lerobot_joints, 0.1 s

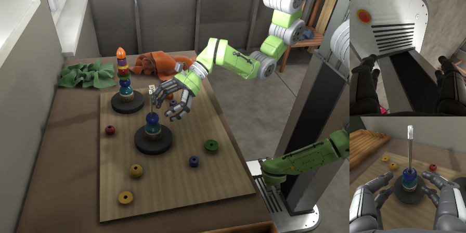R joints -28 -28 61 92 22 -81 114, 546 45 942, 75 38 -54, 45 -89 0, 60, tips 18 -38 147, 18 38 147, -18 39 147, -18 -38 147. L joints -10 -52 40 66 58 -87 108, 88 67 508, -33 -46 -82, 4 -88 48, 126, tips 18 74 147, 18 -74 147, -18 -74 147, -18 74 147. Torso joints 612. Base. Camera 624 698 1489, -13 -74 -66, -99 17 0
{"right_j1.pos": -27.9, "right_j2.pos": -27.6, "right_j3.pos": 61.0, "right_j4.pos": 92.3, "right_j5.pos": 22.1, "right_j6.pos": -80.7, "right_j7.pos": 114.1, "right_grip.pos": 48, "right_thumb_x.pos": 18.4, "right_thumb_y.pos": -38.0, "right_thumb_z.pos": 146.8, "right_index_x.pos": 18.4, "right_index_y.pos": 38.2, "right_index_z.pos": 146.8, "right_middle_x.pos": -18.4, "right_middle_y.pos": 38.7, "right_middle_z.pos": 146.6, "right_ring_x.pos": -18.4, "right_ring_y.pos": -38.1, "right_ring_z.pos": 146.7, "left_j1.pos": -9.7, "left_j2.pos": -52.3, "left_j3.pos": 39.9, "left_j4.pos": 66.4, "left_j5.pos": 57.6, "left_j6.pos": -87.3, "left_j7.pos": 107.5, "left_grip.pos": 100, "left_thumb_x.pos": 18.4, "left_thumb_y.pos": 74.0, "left_thumb_z.pos": 146.6, "left_index_x.pos": 18.4, "left_index_y.pos": -74.1, "left_index_z.pos": 146.5, "left_middle_x.pos": -18.4, "left_middle_y.pos": -74.1, "left_middle_z.pos": 146.5, "left_ring_x.pos": -18.4, "left_ring_y.pos": 74.1, "left_ring_z.pos": 146.5, "t1.pos": 612.3, "forward.pos": 0.0, "left.pos": 0.0, "turn_left.pos": 0.0}

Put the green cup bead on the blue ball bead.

{"right_j1.pos": -33.3, "right_j2.pos": -34.3, "right_j3.pos": 61.5, "right_j4.pos": 97.9, "right_j5.pos": 18.5, "right_j6.pos": -81.4, "right_j7.pos": 118.1, "right_grip.pos": 38, "right_thumb_x.pos": 18.4, "right_thumb_y.pos": -34.4, "right_thumb_z.pos": 145.8, "right_index_x.pos": 18.4, "right_index_y.pos": 32.5, "right_index_z.pos": 146.3, "right_middle_x.pos": -18.4, "right_middle_y.pos": 33.5, "right_middle_z.pos": 146.1, "right_ring_x.pos": -18.4, "right_ring_y.pos": -32.9, "right_ring_z.pos": 146.2, "left_j1.pos": -9.6, "left_j2.pos": -52.3, "left_j3.pos": 39.9, "left_j4.pos": 66.4, "left_j5.pos": 57.6, "left_j6.pos": -87.3, "left_j7.pos": 107.5, "left_grip.pos": 100, "left_thumb_x.pos": 18.4, "left_thumb_y.pos": 74.0, "left_thumb_z.pos": 146.6, "left_index_x.pos": 18.4, "left_index_y.pos": -74.1, "left_index_z.pos": 146.5, "left_middle_x.pos": -18.4, "left_middle_y.pos": -74.1, "left_middle_z.pos": 146.5, "left_ring_x.pos": -18.4, "left_ring_y.pos": 74.1, "left_ring_z.pos": 146.5, "t1.pos": 612.3, "forward.pos": 0.0, "left.pos": 0.0, "turn_left.pos": 0.0}
